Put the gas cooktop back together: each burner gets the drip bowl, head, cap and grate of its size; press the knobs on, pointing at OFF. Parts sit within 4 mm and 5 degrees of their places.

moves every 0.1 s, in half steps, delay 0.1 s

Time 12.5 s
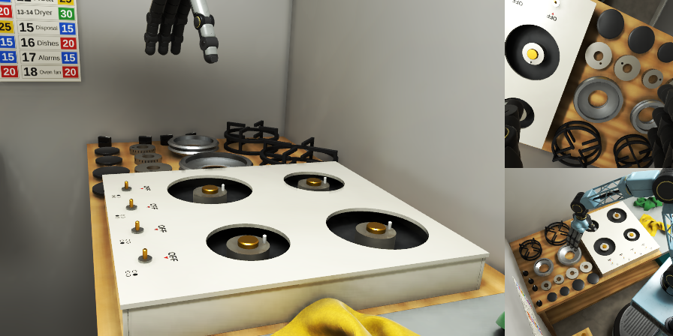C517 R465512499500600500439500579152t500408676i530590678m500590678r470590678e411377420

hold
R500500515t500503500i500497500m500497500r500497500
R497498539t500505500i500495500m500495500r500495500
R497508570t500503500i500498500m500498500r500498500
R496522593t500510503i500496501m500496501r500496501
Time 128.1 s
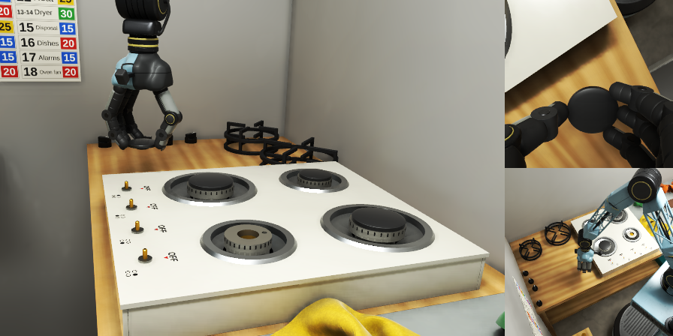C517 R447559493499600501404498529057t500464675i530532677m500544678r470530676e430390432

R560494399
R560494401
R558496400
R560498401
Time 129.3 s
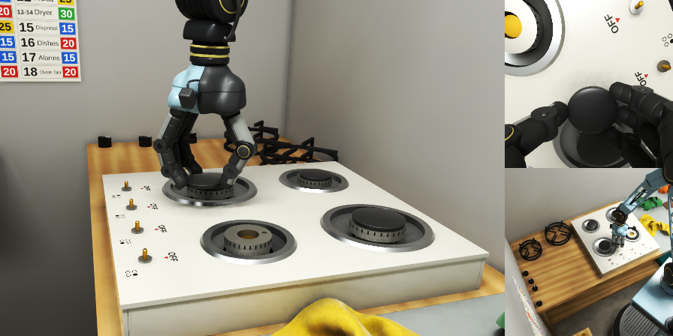C517 R484558432499600501405498530057t500464675i530532677m500544678r470530676e442388391

R558504400
R557506404
R548506418
R539506436
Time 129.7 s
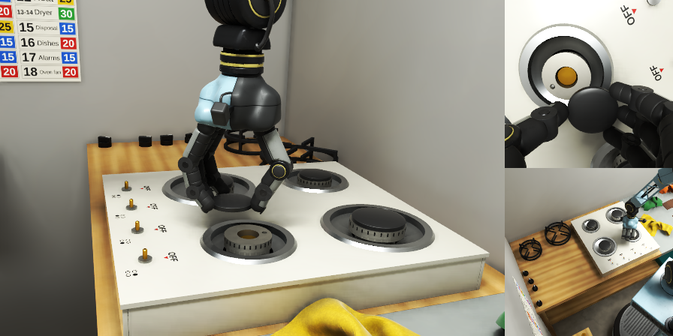C517 R496559412499600501405498530057t500464675i530532677m500544678r470530676e446391378

R520502466t500519495i500494499m500478496r500497500
R508500488
hold
hold
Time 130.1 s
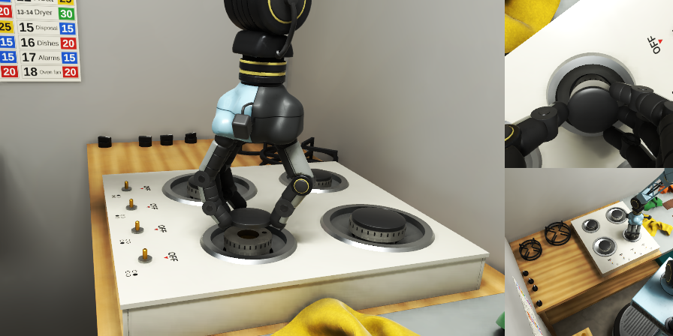C517 R500560406499600501405499530057t500464675i530532677m500544678r470530677e447392376

R498510501502500499500
R497518503507500498500
R498522501507500498500
R500520500t500515496i500496499m500483497r500498499
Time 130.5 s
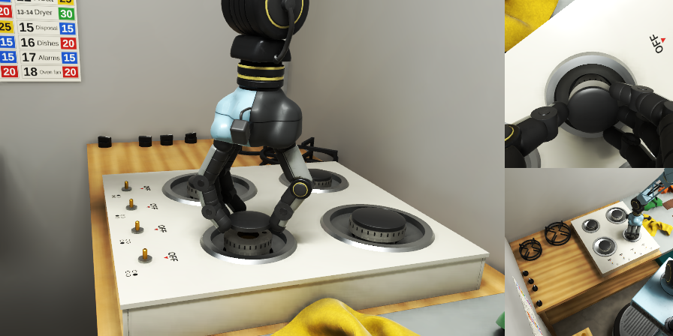C517 R500562406500600503405499530057t500464675i530532677m500544678r470530677e449393374

R498514501t500505499i500498500m500494499r500499500
Rt500499500i500501500m500501500r500501500
R496496501
R494490500i500501500m500501500r500501500
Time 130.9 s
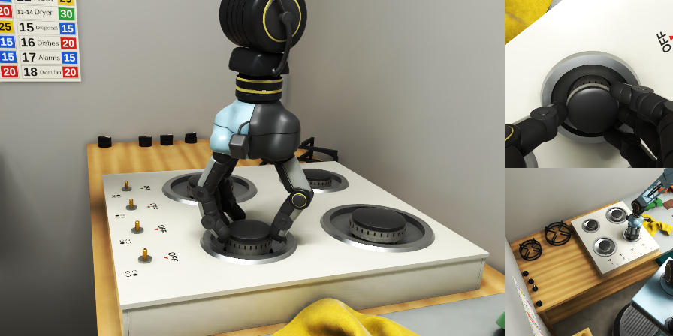C517 R500565406500600504405499530060t500462675i530533677m500546678r470531677e450394374

R494486500t500499500i500501500r500502500
R496484501t500497500i500503500m500503500r500504500
R498480501t500492500i500510500m500506500r500510500
R499478502t500491501i500511501m500507500r500512501
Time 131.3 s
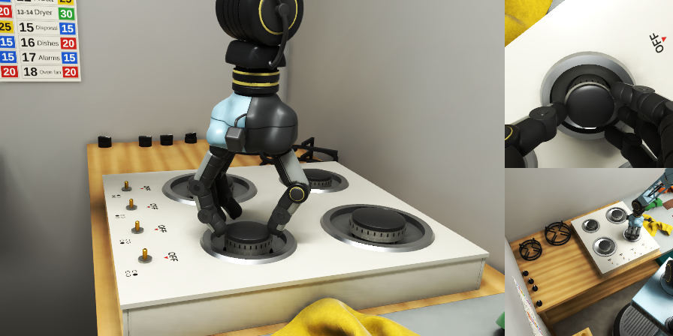C517 R499562407500600504404499530063t500461675i530535677m500547678r470534677e447392374

R500484500i500509501m500504500r500510501
Rm500501500
Rt500497500m500499500r500503500
Rm500498500
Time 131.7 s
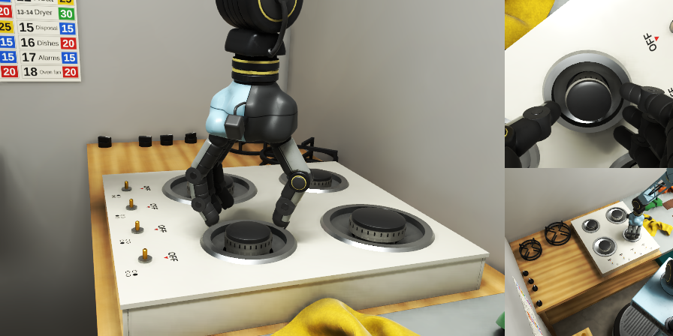C517 R499559407500600504405499530075t500453676i530545678m500552678r470545678e446391373

Ri500502500
Rt500493502i500512501m500504501r500511501
Rt500479504i500534501m500518503r500532501
Rt500465502i500556492m500531501r500553495
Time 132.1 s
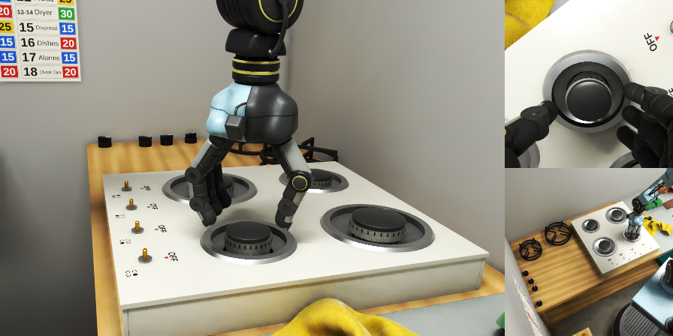C517 R499559407500600504405499530090t500444678i530560680m500557680r470559680e446391373

Rt500464498i500561480m500532498r500556484
Ri500535485m500522497r500540482
Rt500487497i500518489
Rt500494498i500511492r500511492
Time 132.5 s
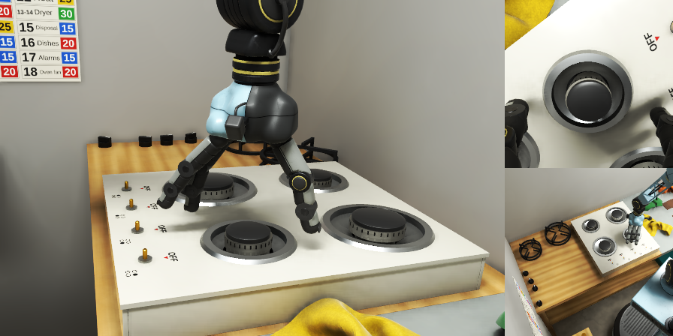C517 R499559407500600504405499530152t500410677i530616664m500590678r470616664e446391373

Rr500508494
R501498504t500500499i500505496m500498500r500506495
R504490524t500504500m500494500
R507484550t500508500m500492500
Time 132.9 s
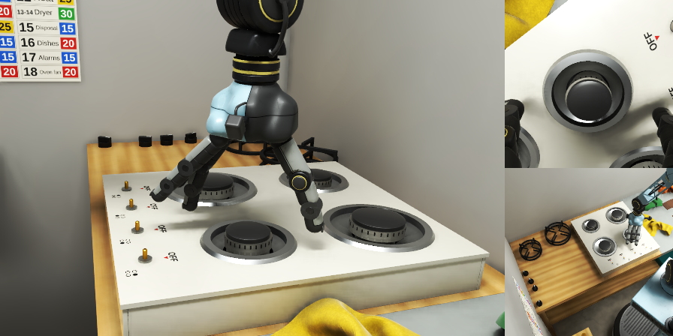C517 R499559408500600504405499530152t500410676i530625657m500588679r470624658e446391374

R510484580500502500500t500510500m500491500r500501499
R514488602499504502500t500510499m500490499e513504564
R517492613t500509499m500490499e519508572
R515494615498504499500t500507499m500490499e519512570
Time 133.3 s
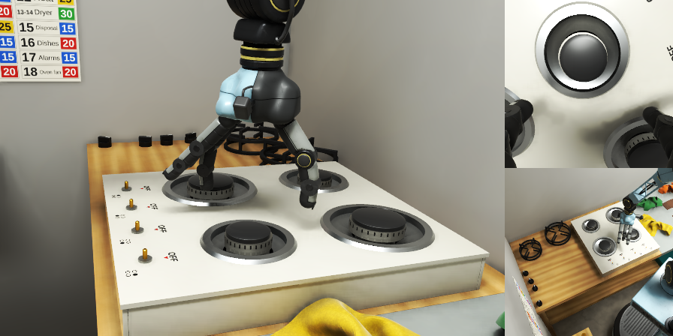C517 R502556427499600504405498531129t500422676i530624658m500574678r470624657e448392386

R514496610498504499500t500506500m500490500e519516566
R516498611500504500500t500506500m500490500
R517500613500504500500t500507500m500489500
R516498613500506500500t500508500m500489500
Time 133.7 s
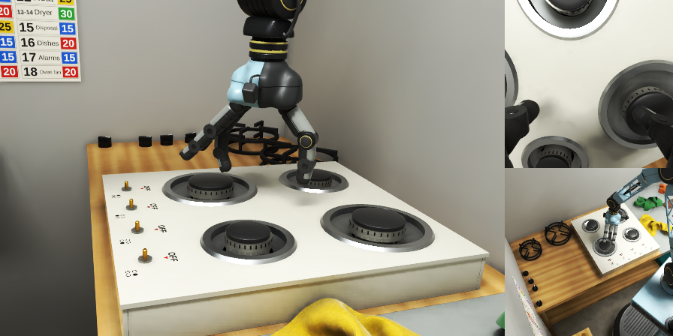C517 R505556450499600503406498535109t500429676i530624658m500562678r470624657e452396399

R516498613501506498500t500509500m500494500
R516500613501504498500t500509500m500494500
R516502613498504499500t500509500
R516502613498506499500t500509500
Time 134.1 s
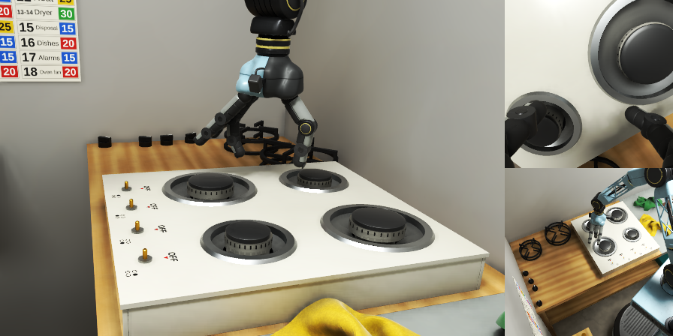C517 R508556473500600502408499538091t500439676i530624658m500553678r470624657e455401413

R516502613500506500500t500499500m500495500r500500501
R516500611500506500500t500506500i500498502m500484499r500496504
R516502611t500499500i500501499m500501500r500500501
R516504613501504498500t500503500i500501499r500501499
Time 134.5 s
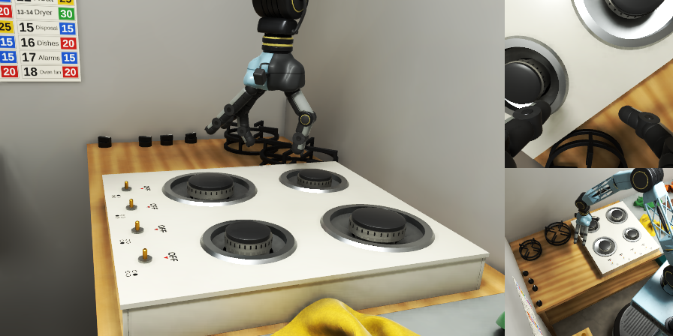C517 R511556496499600501409499542078t500443676i530623658m500544678r470623658e458410427

R515504615501504498500t500503500m500507501
R516504613501504498500m500503500
R516504613500504500500i500502498r500503497
R516506611
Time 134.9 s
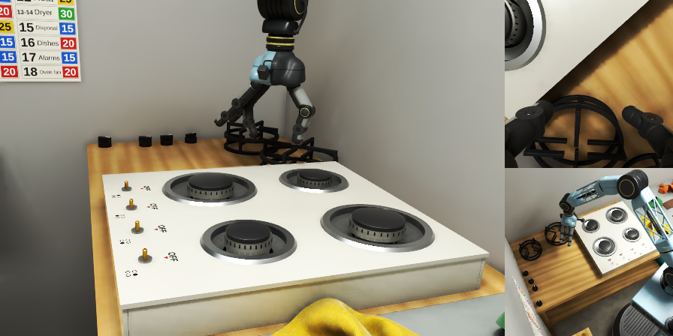C517 R514557519499600500410499544083t500445676i530623658m500552678r470622660e460421441

R516506611501502498500
R515508608501502498500
R513508593
R511510572
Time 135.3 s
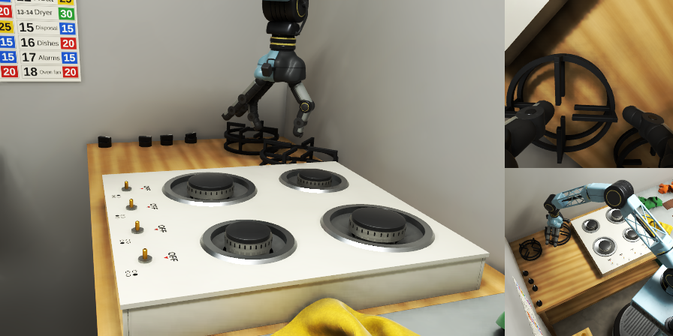C517 R516559541499600499411499546083t500446676i530623659m500552678r470622660e460435456

R506506537
hold
R500498500
hold
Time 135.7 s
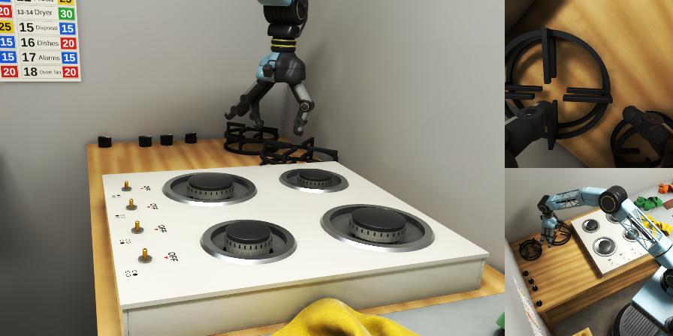C517 R517559546500600500411500546083t500446676i530623659m500552678r470622660e460439459

R500504500
R501520498
R503538497
R502546499
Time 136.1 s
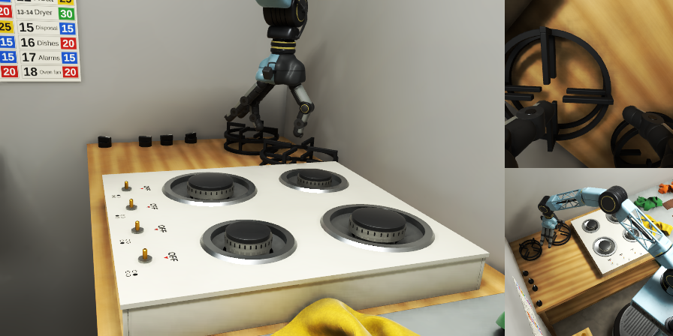C517 R517563546500600500411500546083t500446676i530623659m500552678r470622660e461441459

R500540500t500501500i500502498m500498500r500503497
R498526499t500505500m500495500
R500512500t500508500m500491500
R500502500t500511500m500489500
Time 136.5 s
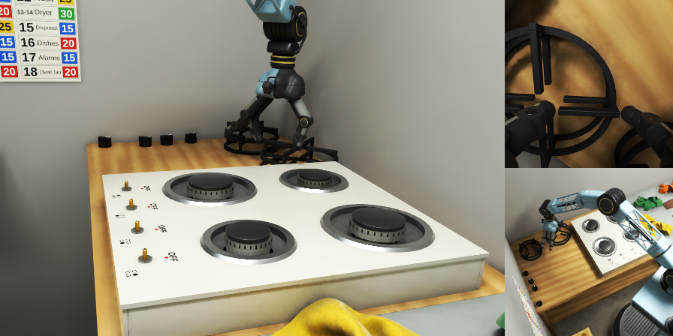C517 R518569546500600500411500546075t500449676i530622659m500548678r470621660e462444460

Rt500502500m500497500r500503497
Rt500509498i500500499m500483497r500501499
Rt500521496i500497503m500467492r500498502
Rt500529493i500494505m500456486r500494504
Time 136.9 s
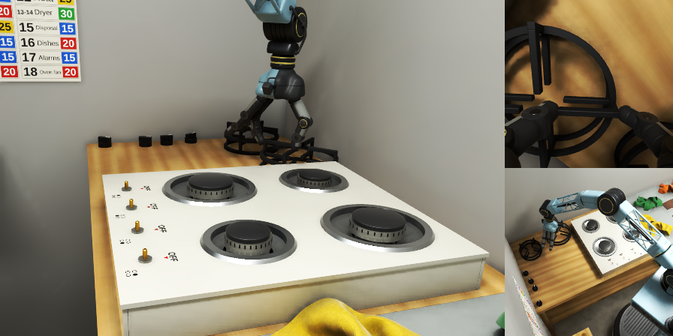C517 R517569546500600500411500546068t500453676i530618663m500544678r470619662e462444460

Ri500493505r500493506
Rt500531492i500492506m500454485r500492506
Ri500493505r500492505
Ri500493504r500493505
hold
